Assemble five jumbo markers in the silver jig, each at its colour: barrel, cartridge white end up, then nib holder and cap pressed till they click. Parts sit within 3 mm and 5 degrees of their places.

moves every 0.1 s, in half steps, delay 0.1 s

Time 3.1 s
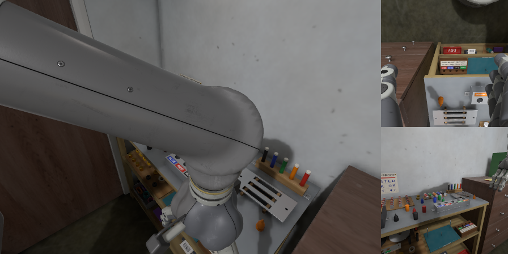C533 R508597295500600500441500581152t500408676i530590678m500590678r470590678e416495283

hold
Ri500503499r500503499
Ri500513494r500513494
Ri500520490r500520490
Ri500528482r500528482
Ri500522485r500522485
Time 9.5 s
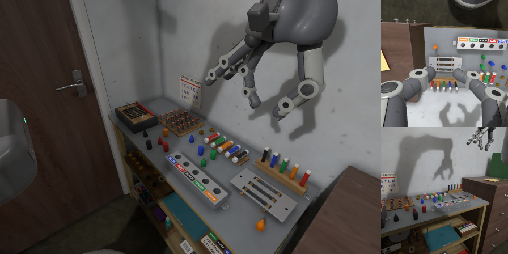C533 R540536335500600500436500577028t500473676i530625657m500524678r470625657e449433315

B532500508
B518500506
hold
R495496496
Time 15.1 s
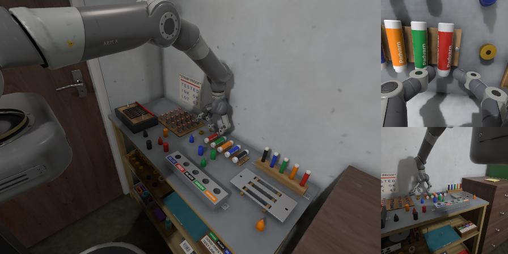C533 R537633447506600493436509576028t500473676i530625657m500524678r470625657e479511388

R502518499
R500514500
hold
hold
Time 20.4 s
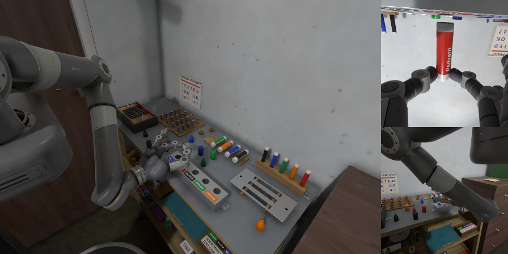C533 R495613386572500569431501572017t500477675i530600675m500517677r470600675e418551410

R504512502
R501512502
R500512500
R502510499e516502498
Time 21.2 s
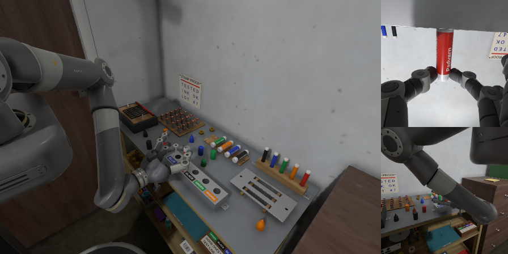C533 R496616387572500569431501572017t500477675i530600675m500517677r470600675e420552409

R502508499e510504497
R502518499e524506495
R500524500e522510493
R500526500e524512492
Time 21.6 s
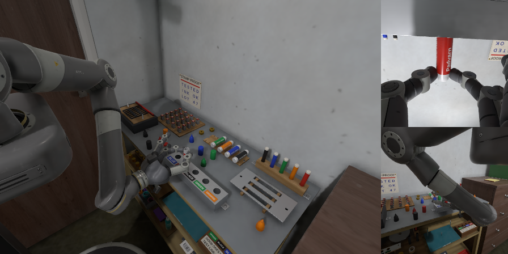C533 R496619387572500569431501572017t500477675i530600675m500517677r470600675e422553409

R500524500e527510492
R500520500e524504495
R500510500e514504495
hold
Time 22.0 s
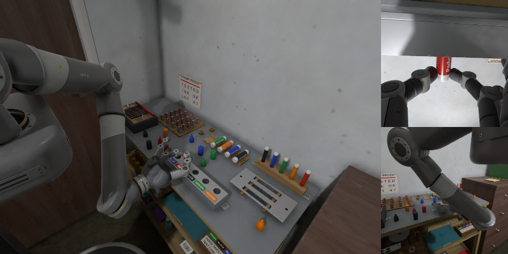C533 R496623386572499569431501572017t500477675i530600675m500517677r470600675e428555407

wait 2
Rt500509497m500486495
Rt500499500m500499500
Rt500498500m500501500
Rt500497500m500502500
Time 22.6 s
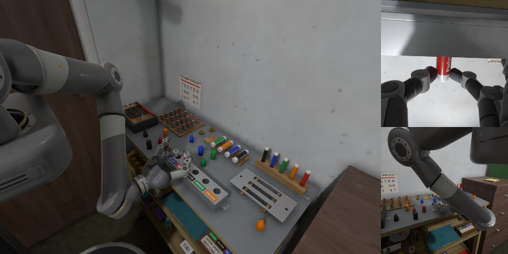C533 R496623386572499569431501572019t500475675i530600675m500518678r470600675e428555407

R500502500t500497500m500503500
hold
Rt500498500
Rt500500501i500512493m500505500r500512493
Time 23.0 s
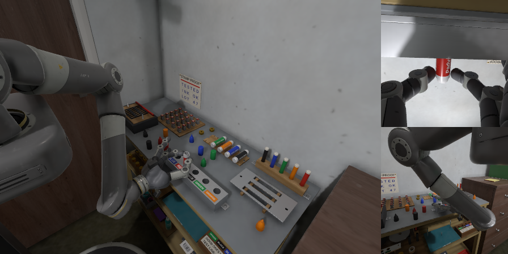C533 R496624387572500569431501572026t500472675i530600675m500521678r470600675e428555407

Ri500518488r500518488
Ri500518488r500518488
R500488500t500499500i500513490r500513490
R500468500t500499500i500509493m500501500r500509493e469488508
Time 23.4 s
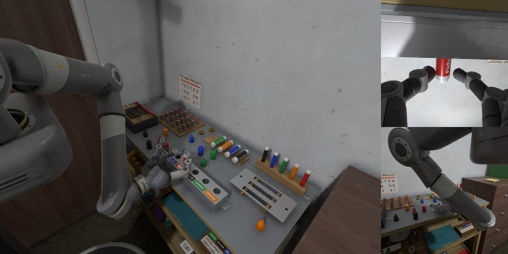C533 R496623387572500569431501572030t500472676i530617664m500525678r470617664e428555407

R508460507496500505500e479464516
R518468521488502511500i500503497r500503497e537418520
R529476528484502515500e597380512
R531484532483502518500i500503497r500503497e606372498
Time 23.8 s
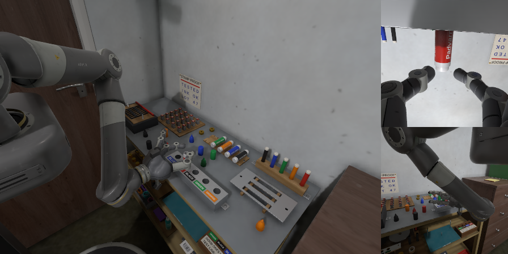C533 R499616390572510568431501573031t500472676i530622660m500526678r470621660e435538411

R528490531484502519500i500504496r500504496e577384489
R528494531483502518500
R531500534480502520500e521394492
R532502536476502525500i500505496r500505496e520382483
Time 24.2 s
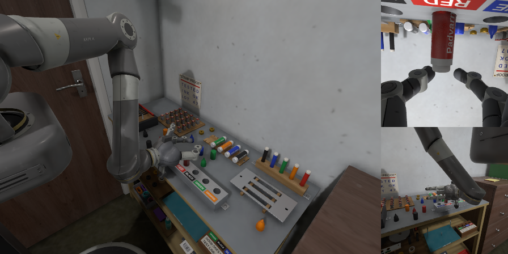C533 R506615398571528564433502574031t500472676i530621660m500526678r470621660e446515409

R532502536476502525500e508384481
R532504536476502525500i500503497r500503497e494398482
R530504537475502526500e481408482
R532504536475502526500
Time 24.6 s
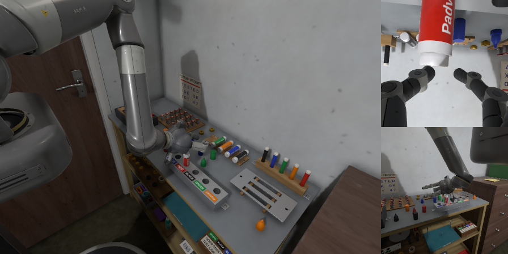C533 R513616405566548557433502575031t500472676i530625657m500526678r470625657e447497406

R532506536476504528500
R533506538476504528500
R533506538473504528500
R535508536472504529500
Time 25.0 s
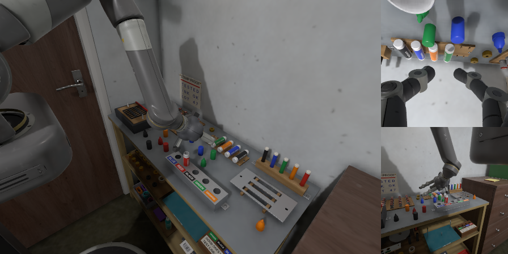C533 R521618414554572544434503575031t500472676i530625657m500526678r470625657e443480401

R535510536473504528500
R531508532478504524500
R528508527480504520500
R524508525482502519500
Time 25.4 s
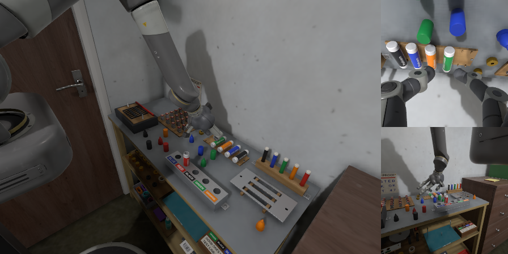C533 R528621421541587528435506576031t500472676i530625657m500526678r470625657e454473392

R522508523483502518500
R526506521485502516500
R524506522486502515500e591520429
R526506525485502516500e573538450
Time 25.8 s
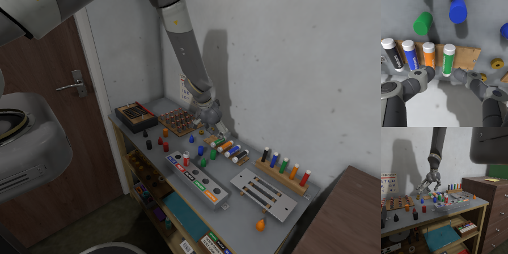C533 R533622426532593518436507576031t500472676i530625657m500526678r470625657e471473380

R530512533483502520500e561560471
R533518538480502523500
R532520536480502523500
R530518533482502519500
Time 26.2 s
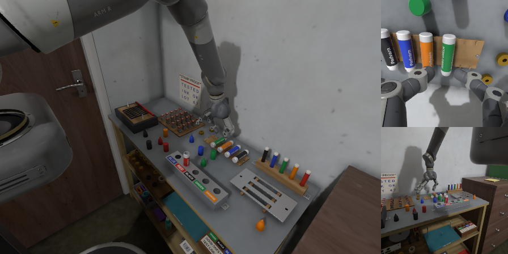C533 R539625433517598503436509576031t500472676i530625657m500526678r470625657e484486373

R522518526486502515500
R514518519490502510500
R510512510494502505500
hold
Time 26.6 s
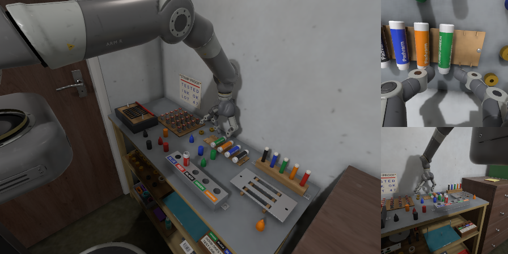C533 R544629438506600493436510576031t500472676i530625657m500526678r470625657e487507379

hold
R500510500t500502500m500499500
R503522500500502500500t500503499i500499501m500496499r500499501
R503526500t500501500i500500501m500499500r500500501
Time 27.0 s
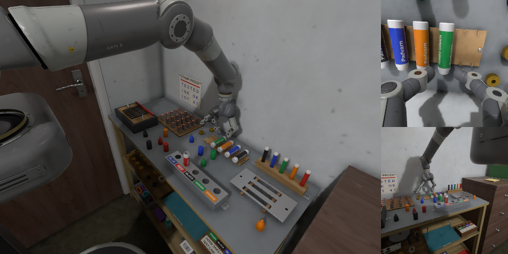C533 R544632438506600492437510577029t500473676i530625657m500525678r470625657e487510379

R500522500
R500518500
R500512500
R500510500
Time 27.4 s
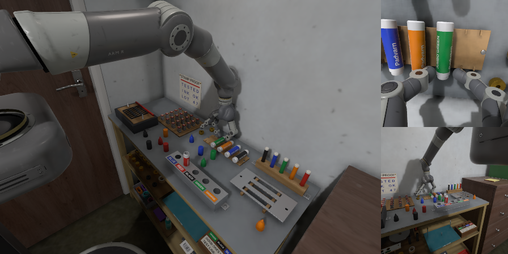C533 R544635439506600492437510577027t500474675i530624658m500524678r470624658e487513380

Ri500501499r500501499
hold
hold
Rt500508501m500484495
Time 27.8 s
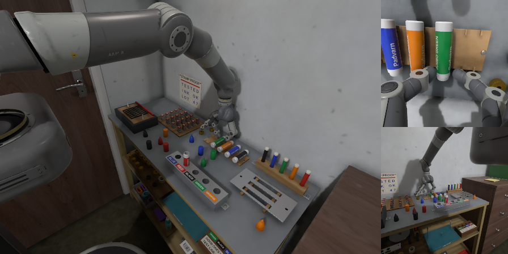C533 R544636439506600492437510577026t500474675i530623658m500524678r470623658e487513380

Rt500513501m500483494
Rt500516501
Rt500518498
Rt500519495
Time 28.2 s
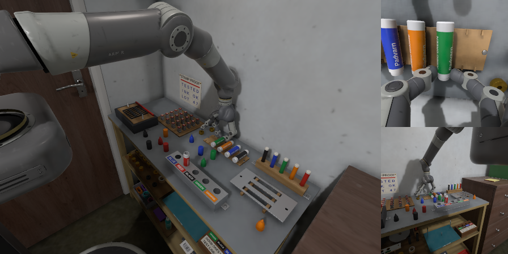C533 R544635438507599492437510577017t500478679i530623658m500519676r470623658e487513380

Rt500518491
Rt500513492
Rt500506493
Rt500503493
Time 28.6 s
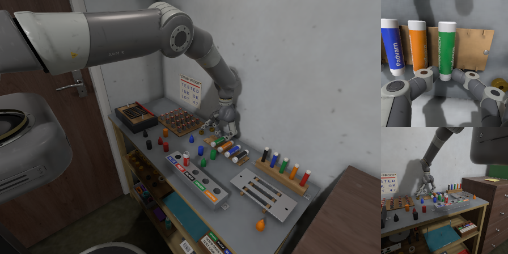C533 R545636438507599492437510577018t500480677i530623658m500521676r470623658e487513380

hold
R498502501
Rt500503502
Rt500505504i500503497m500490500r500503497
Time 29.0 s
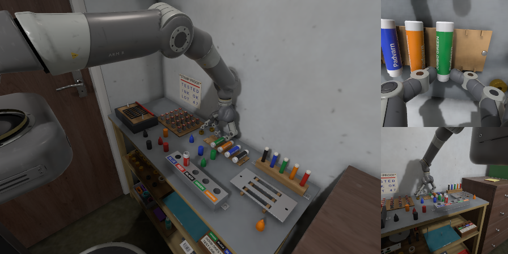C533 R544636438506600492437510577019t500476674i530623658m500518676r470623658e487514380

Rt500509504m500482492
Rt500513503m500483492
Rt500516499i500504497r500504497
Rt500519494
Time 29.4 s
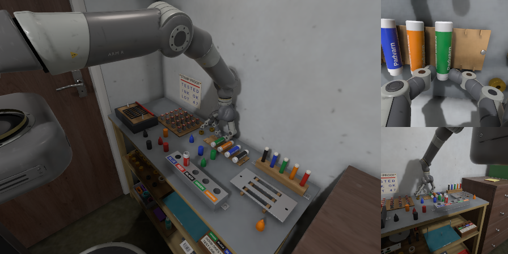C533 R544635439507600493437510577017t500476681i530623658m500516676r470623658e487513380

Rt500517491i500502498r500502498
Rt500510493
hold
hold
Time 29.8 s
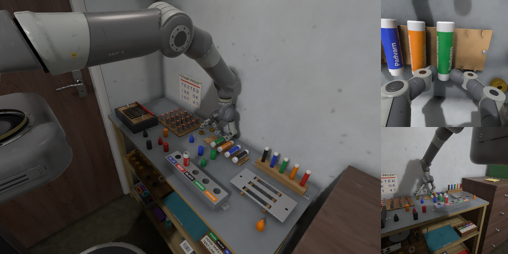C533 R544636438506600492437510577017t500477678i530626655m500517675r470626655e487513380

hold
hold
R499490498
R499476498502500499500
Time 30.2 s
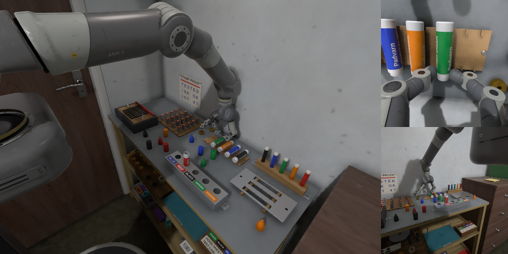C533 R544635438506600492437510577017t500476678i530626656m500517675r470626656e487512380

R498460491508500494500t500504497
R494450485513500488500t500507496
R488448474515498484500t500510494
R484454465517498482500t500516493
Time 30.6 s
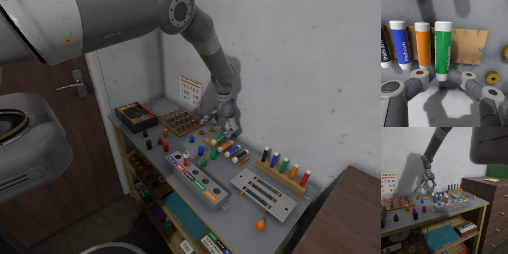C533 R543625435515599501437509577018t500474677i530626656m500515674r470626656e486493375

R482460459517498482500t500521491
R480464453518498481500t500524491
R478470451520496480500
R477476452518496481500
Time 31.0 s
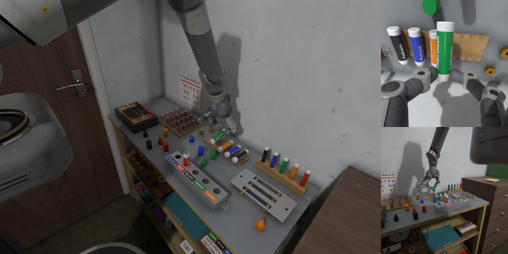C533 R540618427528595514437507577017t500479675i530626656m500519676r470626656e482477371

R476482458517498482500
R480486463515498484500
R482484463515498484500
R483482458518496481500e432500553
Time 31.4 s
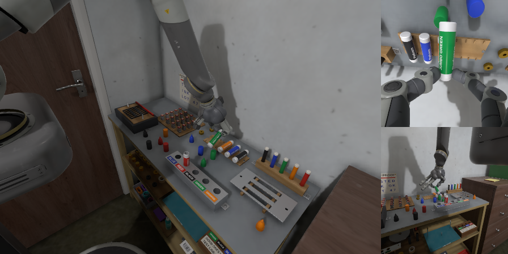C533 R534613417541587528436505577017t500482674i530626656m500522677r470626656e461466382

R481482452520496477500e460504533
R479486446524498475500e491506512
R477488442524498472500e526510491
R475490441522496473500e552516473
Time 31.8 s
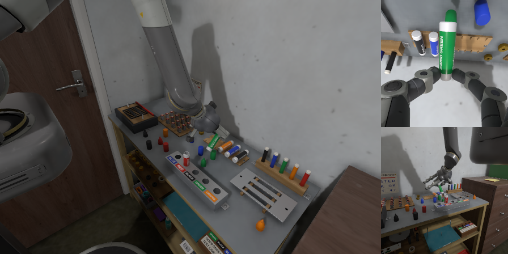C533 R530609405554572544435503576010t500485673i530626656m500518676r470626656e459467385

R477492442524496475500e576526458
R476496445524496475500t500488505e592538449
R478498447524496475500t500488505e603550437
R478498447522496476500e603564430
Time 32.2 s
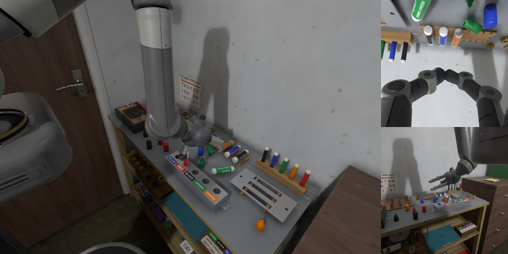C533 R525606393565552555434502575000t500484674i530626656m500505671r470626656e476474374

R476500445522496476500
R475502446525496476500
R475504444525496476500
R475506441525496476500
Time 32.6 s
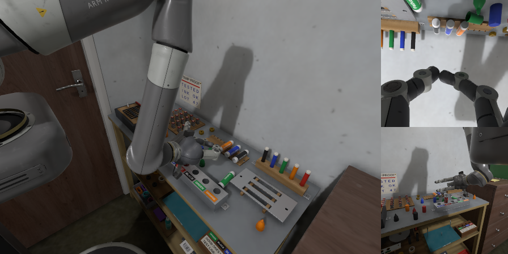C533 R520606382570534563433501574000t500480676i530626656m500501669r470626656e491486363

R474512439526494475500
R474520439524496475500
R478526444522496476500
R485530464517496482500
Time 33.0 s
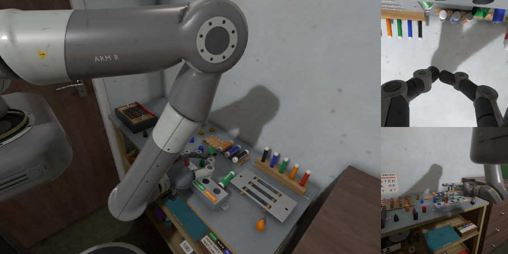C533 R514609367572507569431501572000t500479676i530626656m500501668r470626656e509516327

R493528480512498489500e503566425
Re499534456
hold
R500500500
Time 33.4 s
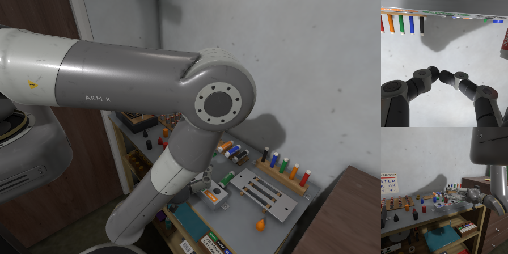C533 R513612365572500569431501572000t500479676i530626656m500501668r470626656e509525317

hold
R500498500t500494500i500499501m500524509r500499501
R501492502496500505500
R504482502490500513500
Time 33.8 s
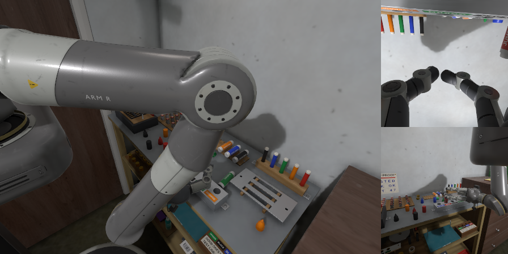C533 R513612365572502570430500572017t500476676i530626656m500516675r470626656e509523319

R507474502484500519500m500508503
R510470503480500523500
R518474507478500527500
R524480509476502528500
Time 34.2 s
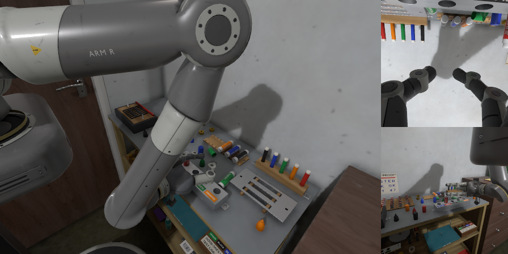C533 R515607365570521569430499571028t500474676i530625657m500524678r470625657e507507332

R527488510474502529500
R529496508474502529500
R530502510474502529500
R527506510474502529500
